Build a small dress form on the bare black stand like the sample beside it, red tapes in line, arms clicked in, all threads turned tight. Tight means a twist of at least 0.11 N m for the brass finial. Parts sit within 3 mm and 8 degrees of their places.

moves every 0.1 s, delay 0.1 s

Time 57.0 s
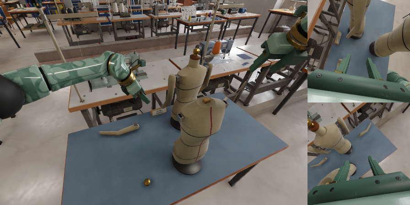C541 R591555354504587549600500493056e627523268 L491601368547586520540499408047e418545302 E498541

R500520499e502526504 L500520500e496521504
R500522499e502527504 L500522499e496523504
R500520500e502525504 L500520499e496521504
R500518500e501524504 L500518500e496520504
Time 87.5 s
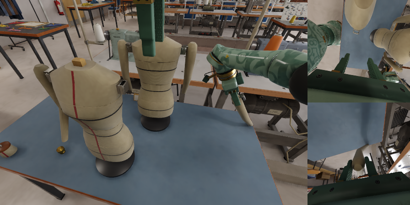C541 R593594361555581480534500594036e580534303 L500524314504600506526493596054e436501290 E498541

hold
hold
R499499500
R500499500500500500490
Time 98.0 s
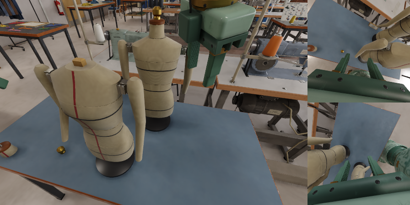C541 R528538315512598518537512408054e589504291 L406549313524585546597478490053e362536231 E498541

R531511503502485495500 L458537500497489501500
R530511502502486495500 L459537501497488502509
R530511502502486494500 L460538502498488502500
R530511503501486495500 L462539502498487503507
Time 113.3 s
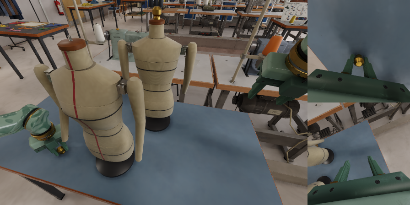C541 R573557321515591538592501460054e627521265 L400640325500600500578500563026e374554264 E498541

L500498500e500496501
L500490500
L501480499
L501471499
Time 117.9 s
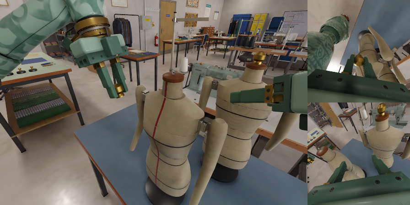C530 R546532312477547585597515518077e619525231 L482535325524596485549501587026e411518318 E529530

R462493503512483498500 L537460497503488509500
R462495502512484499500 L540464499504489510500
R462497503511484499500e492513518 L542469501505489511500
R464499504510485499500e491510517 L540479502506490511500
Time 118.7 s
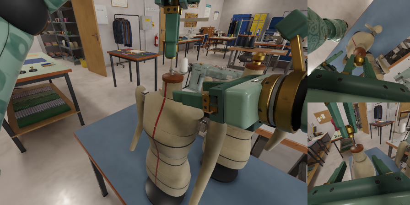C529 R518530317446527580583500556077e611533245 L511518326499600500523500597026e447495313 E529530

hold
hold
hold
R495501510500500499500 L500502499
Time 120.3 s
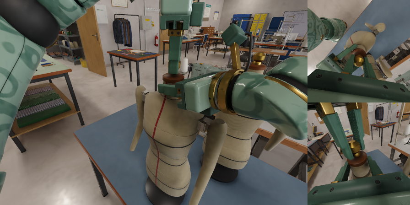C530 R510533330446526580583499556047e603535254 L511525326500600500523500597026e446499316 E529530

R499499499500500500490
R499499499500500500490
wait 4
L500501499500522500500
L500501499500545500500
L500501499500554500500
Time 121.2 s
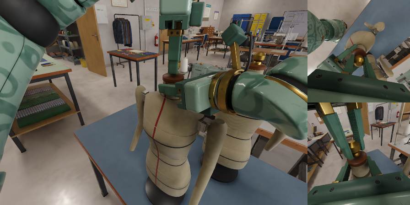C529 R510533330446526580583499556047e603535254 L511525326500600500543500590026e445498315 E529530

L500501499500555500500
L500501499500556500500
L500501499500556500500
L500501500500556500500
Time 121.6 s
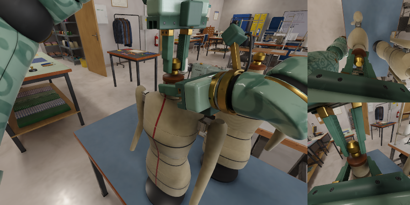C529 R510533330446526580583499556047e603535254 L511525326499600500595501532026e445496314 E529530

L500501500500556500500
L500501500500555500500
R499499499 L500501499500556500500
L500501499500556500500
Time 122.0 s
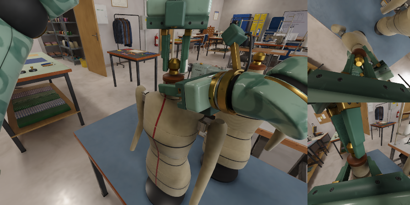C529 R511533330447526580583500556047e603535254 L511525326499600499589500453026e444494312 E529530

L500501499500556500500
L501501500500555500500
L501501499500556500500
L501501499500556500500
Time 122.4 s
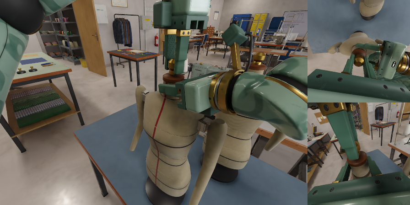C529 R511533330447526580583499555047e603536254 L511525326499600499528500404026e444493311 E529530

L501501499500556499500
L501501499500555499500
L500501499500556499500
R499499500500500500500 L501500499500556500500
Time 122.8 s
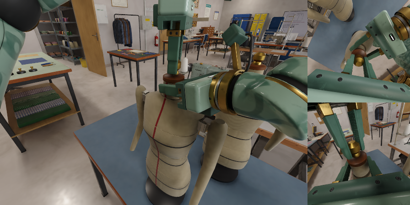C530 R511533330447526580583499556047e603535254 L511525326499600500450499413026e444492310 E529530

L501500499500556500500
L501500499500556499500
L500500499500556499500
L500500499500555499500
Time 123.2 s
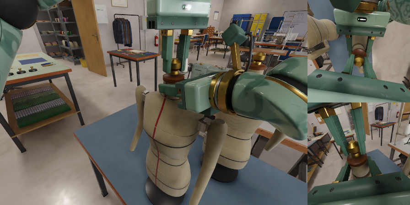C529 R511533330447526580583499555047e603535254 L511525326499600500403499477026e444491309 E529530

L501500498500552500500
L501500498500534500500
hold
L500500499
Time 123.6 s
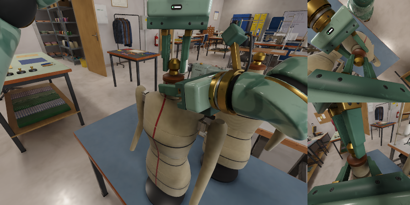C530 R510533330447526580583499555047e603535254 L511525326499600500406499535026e444491309 E529530

hold
L500501499500500499513
hold
hold
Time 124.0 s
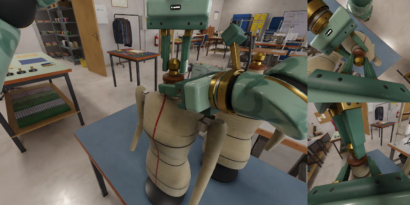C529 R510533330447526580583499555047e603535254 L511525326499600500407499536039e444491309 E529530

R500499499 L500499499
L500499499500496500500
L499499499500477500500
L499499499500456500500
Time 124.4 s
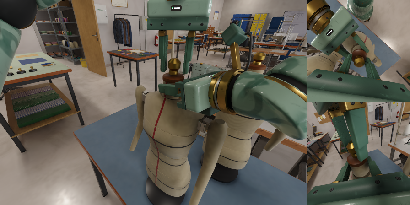C530 R510533330447526580583499556047e603535254 L511525326499600500403499523039e444491309 E529530

L500499499500446500500
L500499499500443500500
L500500499500443500500
L499500499500443500500
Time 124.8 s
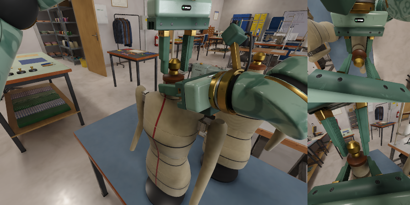C530 R510533330447526580583499556047e603535254 L511525326499600500417499445039e444491310 E529530

L499500500500444500500
L500499500500444500500
L500499499500443500500
L500500499500444500500
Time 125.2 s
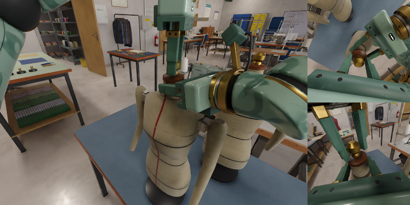C530 R510533330447526580583499555047e603535254 L511525326499600500485499401039e444492310 E529530

L499500499500444500500
L499499499500444500500
L500499499500443500500
L500500499500443500500
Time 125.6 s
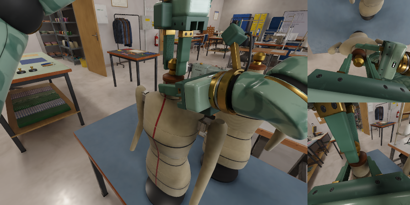C530 R510533330447526580583499555047e603535254 L511525326499600499563500422039e444493311 E529530

L500500499500443500500e501506505
L499499499500443500500
L500499500500444500500
L500500499500444501500
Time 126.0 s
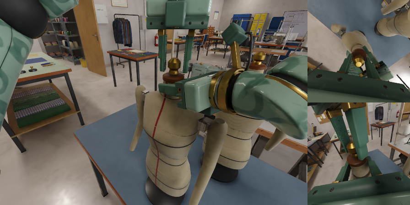C530 R510533330447526580583499555047e603535254 L511525326500600499600500494039e444495313 E529530

L500500499500443501500
L500499499500443500500
L499499499500443500500
L499500499500443500500
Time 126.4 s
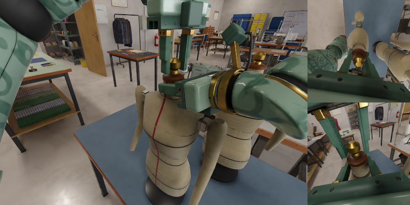C530 R510533330447526580583499556047e603535254 L511525326500600500571501570039e445497314 E529530

L500500499500443500500
L500500500500444500500
L500499499500443500500e504508506
L499499499500444500500
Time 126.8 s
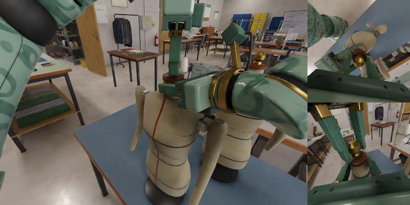C530 R510533330447526580583499555047e603535254 L511525326500600500495500600039e446499316 E529530

L500500500499444500500
L500500499499447500500
L500500499500466500500
hold
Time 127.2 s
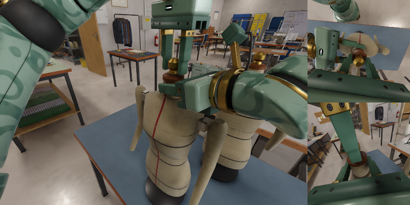C530 R510533330447526580583499555047e603535254 L511525326500600500432500574039e447502318 E529530

hold
L499499499500500500461
hold
hold
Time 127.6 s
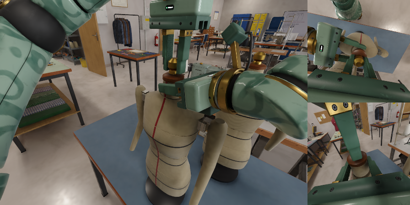C530 R510533330447526580583499556047e603535254 L511525326500600500431500572027e447502318 E529530

hold
L500500499500504500500
L500500499500523500500
L500499499500544500500
L500499499500555500500
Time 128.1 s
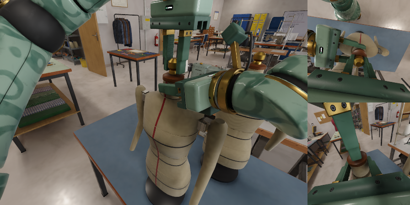C530 R510533330447526580583499555047e603535254 L511525326500600500449500586027e446501317 E529530

L500499499500557500500
L500499499500557500500
L500499499500557500500
L500499499501557499500
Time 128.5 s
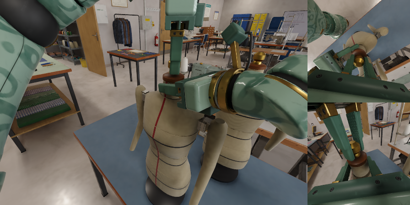C530 R510533330447526580583499555047e603535254 L511525326499600499529501596027e445498315 E529530

L500499499501557499500
R499499499 L499499499500557500500
L500499499500557500500
L500499500500557499500
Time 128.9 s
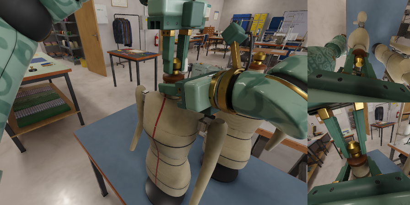C530 R510533330447526580583499555047e603535254 L511525326499600499591502542027e445495313 E529530

L500499500500557499500
L500499499500556499500
L500499499500557499500
L500499499500557499500
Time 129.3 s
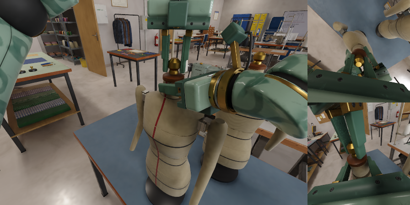C530 R510533330447527580583499555047e603535254 L511525326498600499592502462027e445493312 E529530

L500499499500557499500
L500499499500556499500
L500499499499556499500
L501499499499557499500
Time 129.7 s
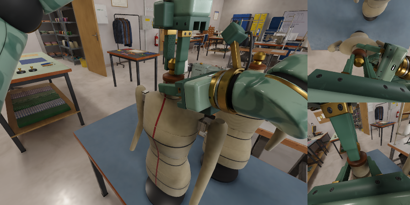C530 R510533330447527580583499555047e603535254 L511525326498600500534501406027e444492310 E529530

L501499499499557499500
L500499499499557499500
L500499499499557499500
L500499499499556499500
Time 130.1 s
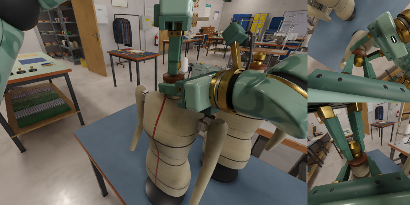C530 R510533330447526580583500555047e603535254 L511525326499600500453500412027e444491310 E529530

L500499499500557500500
L500499499500557500500
L500499499500557500500
L500499499500556500500
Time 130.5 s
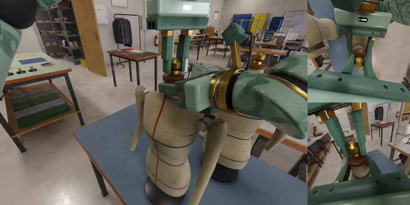C530 R510533330447526580583499555047e603535254 L511525326499600500403499476027e444491309 E529530

L500499499500553500500
L500499499500534500500
L500499499500513500500
hold
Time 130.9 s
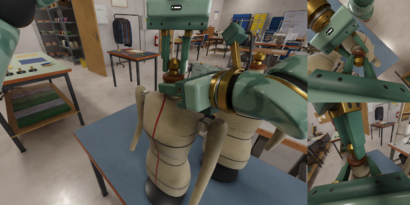C530 R510533330447526580583499555047e603535254 L511525326499600500406499535027e444490309 E529530

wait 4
L500498498
hold
hold
L500499499500500499512
hold
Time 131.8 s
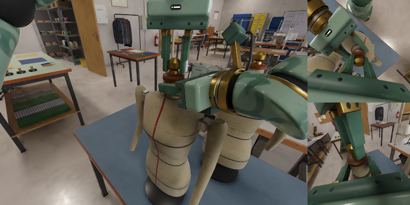C530 R510533330447526580583499556047e603535254 L511525326499600500407499536038e444490309 E529530

L500499499
hold
L500499499500496500500
L499499499500477500500
L499499499500456500500
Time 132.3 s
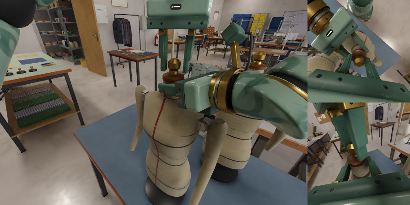C530 R510533330447526580583499555047e603535254 L511525326500600500405499530039e444490309 E529530

L499500499500446500500
L500500500500444500500
L500499499500443500500
L500499499500443500500
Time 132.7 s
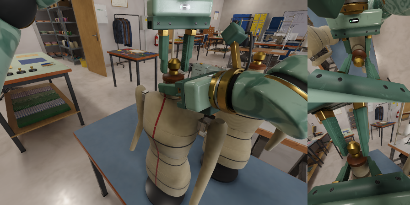C530 R510533330447526580583499555047e603535254 L511525326499600500411499454039e444491309 E529530

L499499499500443500500
L499500499500444500500
L500500499500443499500
L500500499500444500500
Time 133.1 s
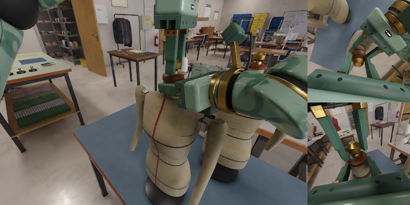C530 R510533330447526580583499555047e603535254 L511525326499600500475500403039e444492310 E529530

L499499499500444500500
L499499499500443500500
L499499499500443500500
L500500499500443500500
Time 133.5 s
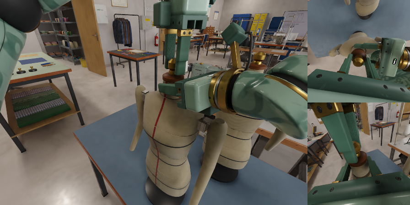C530 R510533330447526580583499555047e603535254 L511525326499600499555500416039e444493311 E529530

L500500499500444500500
L500499499500443500500e501506505
L500499499500443500500
L500500500500443500500
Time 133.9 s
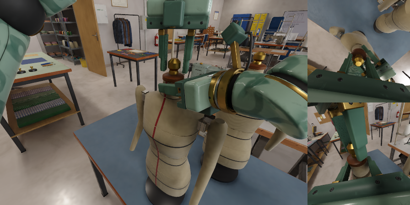C530 R510533330447526580583499555047e603535254 L511524326500600499599500484039e445495313 E529530

L499500499500444501500
L499499499500444500500
L500499499500443500500
L500500499500443500500
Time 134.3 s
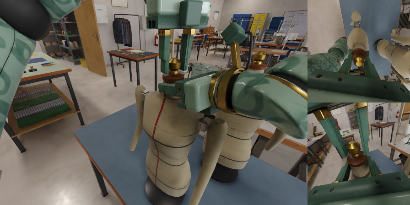C530 R510533330447526580583499555047e603535254 L511524326500600500578500562039e445496314 E529530

L500500499500443500500
L499499499500444500500
L499499499499444500500
L500500500499443500500
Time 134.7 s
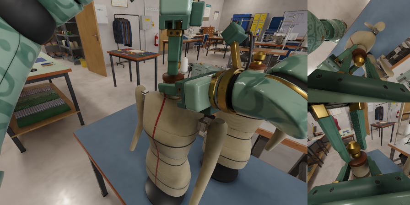C530 R510533330447526580583499555047e603535254 L511524326500600500507500600039e445498316 E529530

L500500500500443500500
L500500499500448500500e504508506
L499499498500467500500
L499499499500487500500
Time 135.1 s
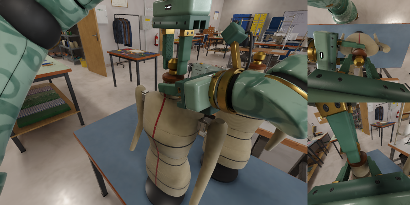C530 R510533330447526580583499555047e603535254 L511525326500600500435500576039e446501318 E529530

hold
L500499499500500500461
hold
hold
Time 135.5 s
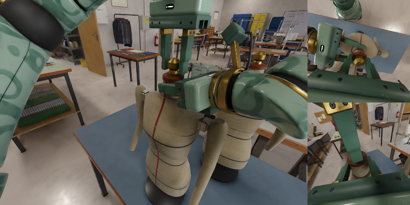C530 R510533330447526580583499555047e603535254 L511524326500600500431500572027e446501317 E529530

hold
L500500499500505500500
L500500499500524500500
L500500499500544500500
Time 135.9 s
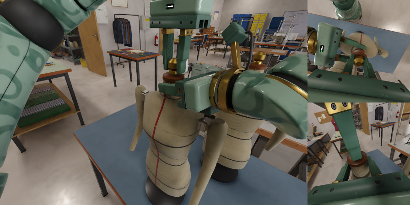C530 R510533330447526580583499555047e603535254 L511524326500600500436500577027e446500317 E529530

L500500499500554500500
L500500499500557500500
L500500499500557500500
L500500499500556499500
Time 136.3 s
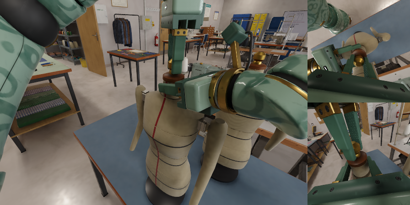C529 R510533330447526580583499555047e603535254 L511524326499600499509501600027e446497315 E529530

L500500499500557499500
L500500499500557499500
L500500499501557499500
L500500499501556499500
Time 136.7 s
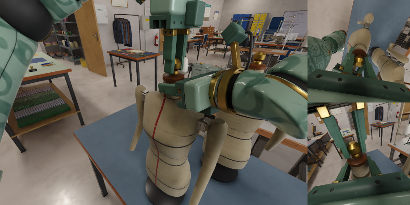C530 R510533330447526580583499555047e603535254 L511525326499600499580502560027e445495313 E529530

L500499499500556499500
L500499499500557499500
L500499499500557499500
L500499499500557499500
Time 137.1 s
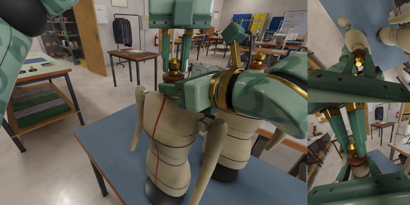C530 R510533329447526581583498555047e603535254 L511525326498600499598502482027e445493311 E529530

L501499499500557498500
L501499499500556498500
L500499499500557499500
L500499499499557499500
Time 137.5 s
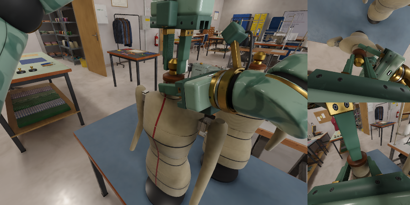C530 R510533329447527580583499555047e603535254 L511525326498600500552501415027e445492310 E529530

L500499499499557499500
L500499499499556499500
L500499499499557499500
L500499499500557499500
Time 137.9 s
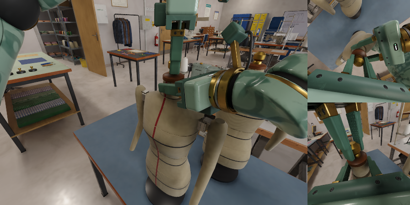C530 R510533330447527580583499555047e603535254 L511525326498600500472500404027e444491310 E529530

L500499499500556499500
L500499499500556500500
L500499499500556500500
L500499499500557499500
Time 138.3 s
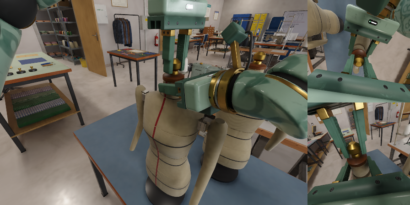C530 R510533330447526580583499555047e603535254 L511525326498600500410499456027e444490309 E529530

L500499499500557499500
L500499499500553499500
L501499499500533499500
L501499499500513499500
